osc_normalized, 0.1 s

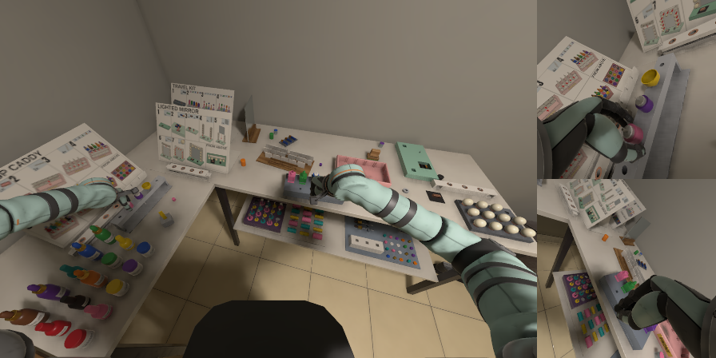R 465 -156 183, 0 0 -100, 98 17 0, 0, tips 12 36 103, 20 41 105, 5 42 105. L 503 563 78, -1 0 -100, -74 -67 0, 40, tips 13 -13 104, 20 -65 106, 5 -66 105. Base. Head 0 45. Camera 94 2 673, 68 0 -74, 0 -100 0

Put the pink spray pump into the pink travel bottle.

[0.000, 0.000, 0.000, 0.000, 0.000, 0.000, 1.00, 0.000, 0.000, 0.000, 0.000, 0.000, 0.000, 0.000, 0.000, 0.000, 0.000, 0.000, 0.000, 0.000, 0.000, 0.000, 0.03, -0.001, -0.009, 0.001, 0.000, 0.010, 0.000, 0.000, 0.008, 0.000, 0.000, 0.000, 0.000, 0.000, 0.000]
